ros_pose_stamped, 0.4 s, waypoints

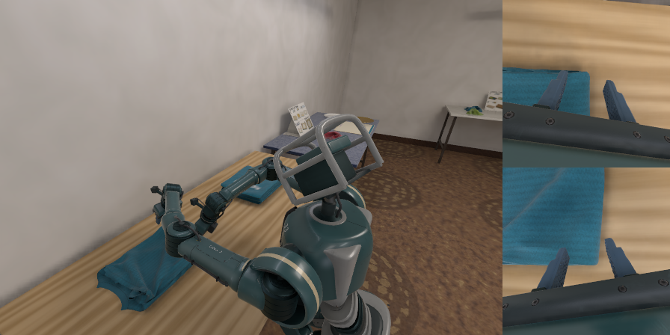R 502 70 844, 43 12 -90, 25 -97 -1, 54. L 712 71 845, 49 -6 -87, -12 -99 0, 54. Base. Camera -123 594 1530, 52 -74 -43, -82 -58 1
right_pose: {position: {x: 0.5023, y: 0.0702, z: 0.8439}, orientation: {x: -0.966, y: -0.121, z: -0.226, w: 0.033}}
right_gripper: {position: 0.0539}
left_pose: {position: {x: 0.7116, y: 0.0706, z: 0.8451}, orientation: {x: 0.965, y: -0.060, z: 0.255, w: 0.017}}
left_gripper: {position: 0.0536}
base: {forward: 0.0000, left: 0.0000, turn_left: 0.000}

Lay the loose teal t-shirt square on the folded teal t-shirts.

right_pose: {position: {x: 0.5037, y: 0.0698, z: 0.8163}, orientation: {x: -0.965, y: -0.127, z: -0.226, w: 0.034}}
right_gripper: {position: 0.0522}
left_pose: {position: {x: 0.7110, y: 0.0714, z: 0.8178}, orientation: {x: 0.964, y: -0.064, z: 0.256, w: 0.019}}
left_gripper: {position: 0.0506}
base: {forward: 0.0001, left: -0.0002, turn_left: 0.000}
